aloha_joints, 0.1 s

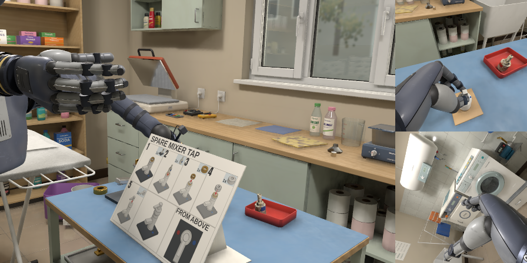R joints 46 16 -21 142 -3 -96 127, 522 -142 504, 79 60 10, 61 -78 -17, 96, tips 15 -12 123, 21 106 124, 4 106 125, -13 107 122, -28 104 102. L joints 99 101 -130 103 26 -25 119, 452 576 87, 48 -29 -83, -51 -86 0, 0, tips 15 -35 124, 16 -55 126, 7 -43 71, -10 -40 63, -21 -39 56. Torso joints 735. Base. Camera 815 -623 527, -31 93 -21, 95 32 3
[1.726, 1.762, -2.261, 1.798, 0.457, -0.445, 2.078, 0.00, 0.015, -0.035, 0.124, 0.016, -0.055, 0.126, 0.007, -0.043, 0.071, -0.010, -0.040, 0.063, -0.021, -0.039, 0.056, 0.800, 0.284, -0.365, 2.472, -0.045, -1.672, 2.218, 1.00, 0.015, -0.012, 0.123, 0.021, 0.106, 0.124, 0.004, 0.106, 0.125, -0.013, 0.107, 0.122, -0.028, 0.104, 0.102, 0.735, 0.000, 0.000, 0.000]

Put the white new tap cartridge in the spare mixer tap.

[1.673, 1.795, -2.142, 1.833, 0.587, -0.471, 1.932, 0.00, 0.016, -0.042, 0.122, 0.017, -0.047, 0.123, 0.007, -0.043, 0.068, -0.010, -0.040, 0.061, -0.020, -0.040, 0.055, 0.799, 0.285, -0.364, 2.473, -0.045, -1.673, 2.218, 1.00, 0.015, -0.012, 0.123, 0.021, 0.106, 0.124, 0.004, 0.106, 0.125, -0.013, 0.107, 0.122, -0.028, 0.104, 0.102, 0.736, 0.000, 0.000, 0.000]
